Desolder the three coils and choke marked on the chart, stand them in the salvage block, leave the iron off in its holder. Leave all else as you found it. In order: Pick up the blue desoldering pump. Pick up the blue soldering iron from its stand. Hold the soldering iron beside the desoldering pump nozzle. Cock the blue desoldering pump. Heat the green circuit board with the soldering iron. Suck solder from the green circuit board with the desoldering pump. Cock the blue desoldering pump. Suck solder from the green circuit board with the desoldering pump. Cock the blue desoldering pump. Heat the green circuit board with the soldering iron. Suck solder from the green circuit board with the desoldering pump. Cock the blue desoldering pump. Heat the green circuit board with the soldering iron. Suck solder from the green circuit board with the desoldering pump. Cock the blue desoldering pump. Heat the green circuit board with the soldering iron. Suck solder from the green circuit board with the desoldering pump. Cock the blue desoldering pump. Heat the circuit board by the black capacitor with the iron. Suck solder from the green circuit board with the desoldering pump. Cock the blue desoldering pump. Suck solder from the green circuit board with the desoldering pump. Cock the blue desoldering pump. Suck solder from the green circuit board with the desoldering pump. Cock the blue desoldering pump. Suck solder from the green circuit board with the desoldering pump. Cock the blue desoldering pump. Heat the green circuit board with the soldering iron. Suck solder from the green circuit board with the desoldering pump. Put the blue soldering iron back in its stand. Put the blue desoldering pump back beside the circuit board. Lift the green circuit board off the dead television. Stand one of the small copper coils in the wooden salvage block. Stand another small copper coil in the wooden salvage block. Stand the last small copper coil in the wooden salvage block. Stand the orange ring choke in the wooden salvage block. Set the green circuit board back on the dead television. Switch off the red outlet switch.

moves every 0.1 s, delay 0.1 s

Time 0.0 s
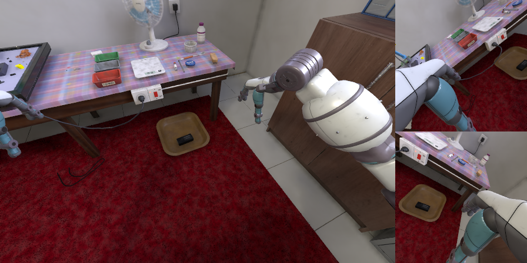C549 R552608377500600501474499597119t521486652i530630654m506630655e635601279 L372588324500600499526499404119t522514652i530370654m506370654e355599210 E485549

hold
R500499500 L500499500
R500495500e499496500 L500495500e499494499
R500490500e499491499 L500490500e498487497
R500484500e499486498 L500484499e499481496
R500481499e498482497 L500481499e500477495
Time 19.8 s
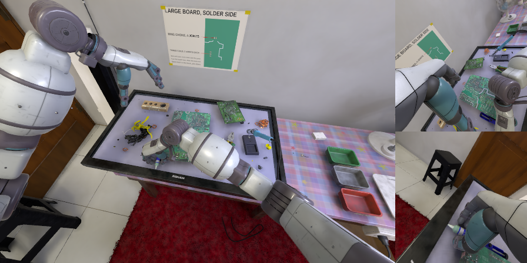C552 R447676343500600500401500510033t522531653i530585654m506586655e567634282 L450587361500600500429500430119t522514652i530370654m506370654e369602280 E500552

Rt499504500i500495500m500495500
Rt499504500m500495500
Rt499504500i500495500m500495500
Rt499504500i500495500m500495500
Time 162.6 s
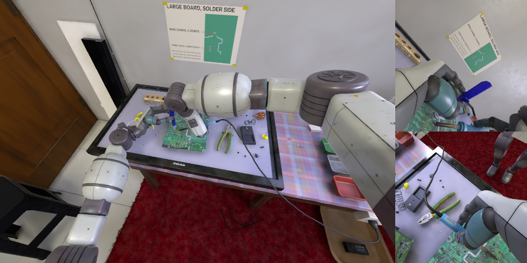C552 R506648380525570567525562426012t521542653i529575654m505575654e579565327 L464641385600500509509500400022t521461653i530416655m505422655e408647241 E500552

hold
R496502504500499499500t501529488 L500501500
R492504507500499498500 L501502500501500500500
R492506507
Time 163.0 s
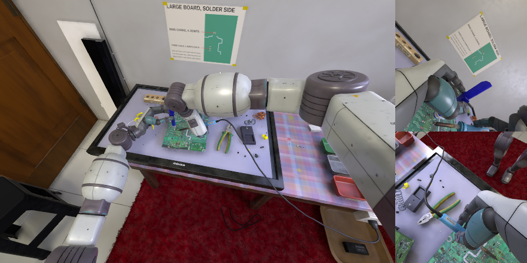C552 R505649381525570567526562426012t521542653i529575654m505575654e577565328 L464641385600500509509501400022t521461653i530416655m505422655e408648241 E500552

R496505503 L500502500502500499500
R500504501 L500502500
R500503499 L502502500502500500500
L501502500
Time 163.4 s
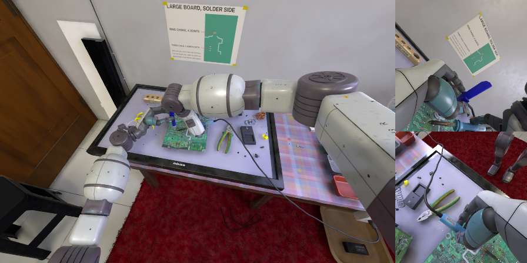C552 R503651382526570567527561426012t521542653i529575654m505575654e575566328 L464642385600499509509503400022t521461653i530416655m505422655e410648241 E500552

R499501499 L501502500501500500500
R499500499
hold
hold
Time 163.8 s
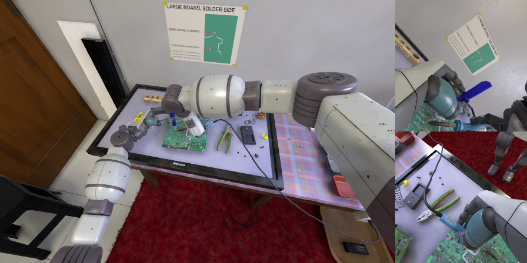C552 R503651382526569567527561426012t521542653i529575654m505575654e575566328 L465643385600499509509504401022t521461653i530416655m505422655e411648241 E500552

hold
hold
Rt500529488m501491496
L501500500
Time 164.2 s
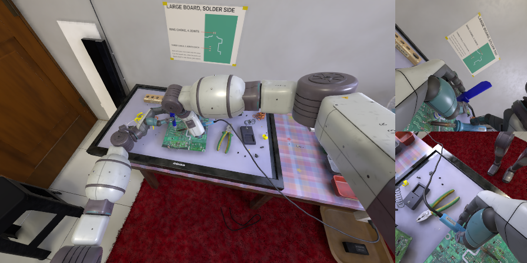C552 R503651382526569567527561426012t521542653i529575654m505575654e575566328 L465643385600499509509504401022t521461653i530416655m505422655e411648241 E500552

hold
hold
hold
hold
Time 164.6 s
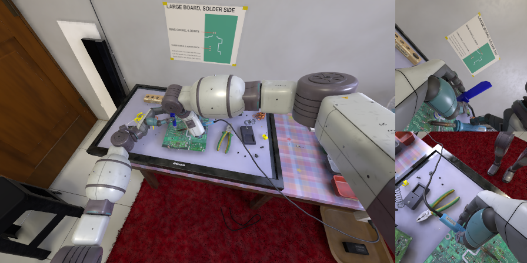C552 R503651382526569567527561426012t521542653i529575654m506575654e575566328 L465643385600499509509504401022t521461653i530416655m505422655e411648241 E500552

hold
hold
hold
hold
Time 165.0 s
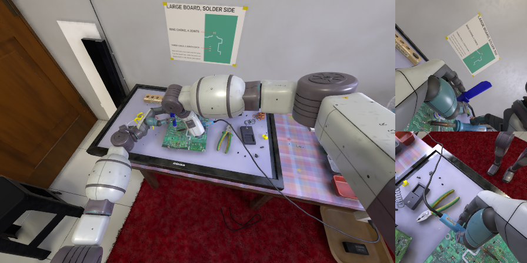C552 R503651382526569567527561426012t521542653i529575654m506575654e575566328 L465643385600499509509504401022t521461653i530416655m505422655e411648241 E500552

hold
hold
L500501500
hold
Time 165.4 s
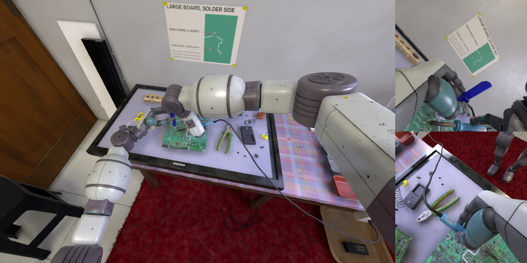C552 R503651382526569567527561426012t521542653i529575654m506575654e575566328 L465643385600499509509504401022t521461653i530416655m505422655e411648241 E500552

hold
Rt499529488
hold
hold
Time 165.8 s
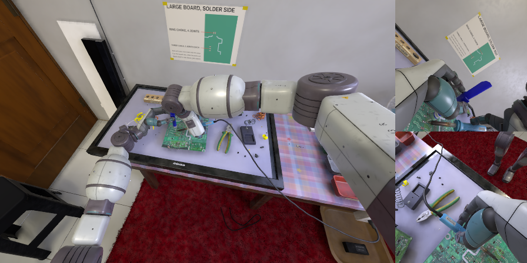C552 R503651382526569567527561426012t521542653i529575654m506575654e575566328 L465643385600499509509504401022t521461653i530416655m505422655e412648241 E500552

hold
hold
hold
hold
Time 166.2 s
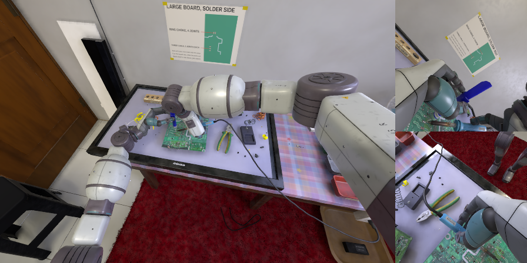C552 R503651382526569567527562426012t521542653i529575654m506575654e575566328 L465643385600499509509504401022t521461653i530416655m505422655e412648241 E500552

L500501500
hold
hold
hold
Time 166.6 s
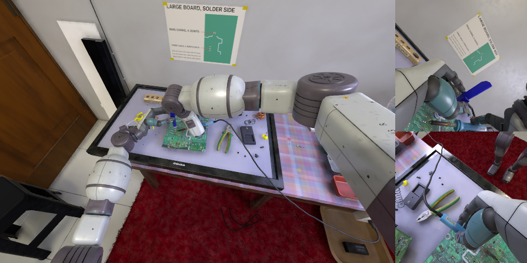C552 R503651382526569567527562426012t521542653i529575654m506575654e575566328 L465643385600499509509504401022t521461653i530416655m505422655e412648241 E500552

hold
hold
hold
hold
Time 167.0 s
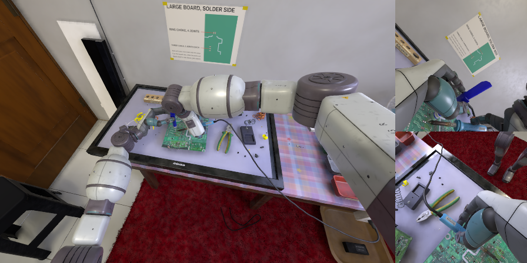C552 R503651382526569567527562426012t521542653i529575654m506575654e575566328 L465643385600499509509504401022t521461653i530416655m505422655e412648241 E500552

hold
hold
R504499500t498529488i500480492 L499504500
R507497500 L499506501
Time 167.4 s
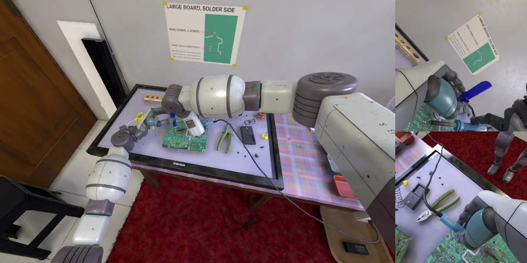C552 R503651382526569567527562426012t521542653i529575654m506575654e576566328 L465643385600499509509504401022t521461653i530416655m505422655e412648241 E500552

R507497500 L500505500
hold
L500501500
hold
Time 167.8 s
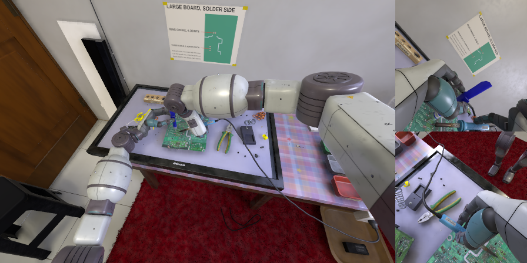C552 R505650382526570567527561426012t520542653i530575654m506576655e577566327 L465645385600499509509504400022t521461653i530416655m505422655e412649241 E500552

hold
Lt500492498i499505498
Lt500487497i499508497m501504498
Lt501485496i500509497m501505498
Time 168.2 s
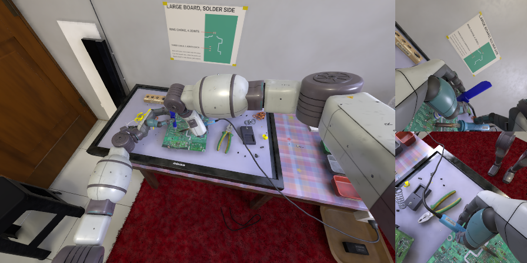C552 R505650382526570567527561426012t520542653i530575654m506576655e577566327 L465645385600499509509504400020t521460653i530417654m506422655e412649241 E500552

Lm500505498
Lm500506498
hold
hold
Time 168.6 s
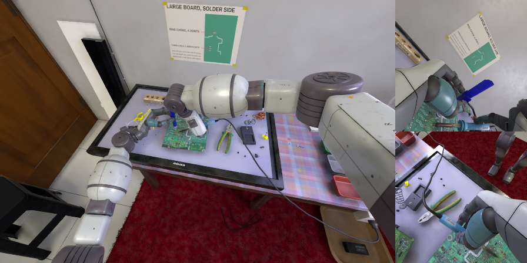C552 R505650382526570567527561426012t520542653i530575654m506576655e577566327 L465645385600499509509504400016t521457652i530419653m506422654e412649241 E500552

R504495499 L500492500
R508490498 L500485500
R510487497 L500480500
R508488497 L501482499
